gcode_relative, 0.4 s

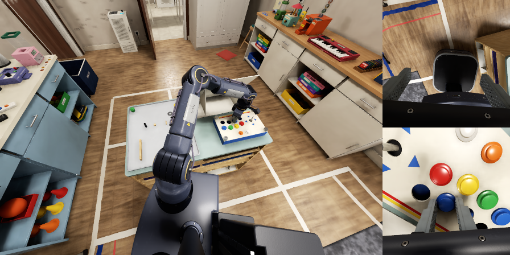R -251 -618 72, 0 0 -100, 46 89 0, 29. L 424 131 377, 0 0 -100, 0 -100 0, 110. Base. Head -83 57. Camera -21 -72 754, 7 -55 -83, -99 -12 0

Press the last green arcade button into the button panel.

T1 G91 G1 X0.9 Y0.1 Z9.9 A0.0 B0.0 C0.0 S38.4
